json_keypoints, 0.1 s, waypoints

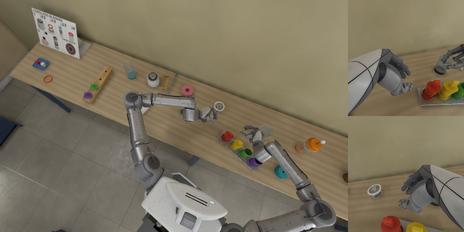R 670 -66 209, 10 63 -77, 99 -14 1, 22, tips 15 31 134, 25 70 136, 7 69 135, -11 44 68. L 595 133 227, 9 -64 -76, -99 -13 -1, 20, tips 16 -33 134, 25 -69 135, 7 -69 135, -11 -43 71. Base. Camera 91 107 1365, 29 21 -93, 62 -78 2
{"right": {"points": [658.8, -141.8, 300.7, 649.5, -62.7, 208.5, 691.4, -68.6, 208.9], "thumb": [15.4, 31.2, 134.1], "index": [25.3, 70.2, 135.7], "middle": [6.8, 69.2, 135.3], "ring": [-10.6, 43.7, 67.8]}, "left": {"points": [583.6, 209.1, 319.2, 575.0, 130.0, 227.2, 614.3, 135.2, 227.6], "thumb": [15.6, -32.9, 134.2], "index": [25.1, -68.7, 135.3], "middle": [7.1, -68.7, 134.8], "ring": [-10.6, -43.3, 71.4]}, "base": [0.0, 0.0, 0.000]}

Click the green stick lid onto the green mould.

{"right": {"points": [691.1, -121.2, 314.0, 682.3, -41.5, 222.2, 724.4, -48.2, 222.3], "thumb": [15.3, 31.1, 133.3], "index": [25.4, 70.8, 135.7], "middle": [6.9, 69.4, 135.5], "ring": [-10.6, 43.6, 70.1]}, "left": {"points": [584.1, 214.0, 314.0, 575.2, 134.9, 222.0, 614.5, 140.1, 222.3], "thumb": [15.6, -32.2, 134.3], "index": [25.0, -68.3, 135.3], "middle": [8.4, -69.6, 134.9], "ring": [-10.6, -43.4, 70.8]}, "base": [0.1, -0.5, 0.000]}
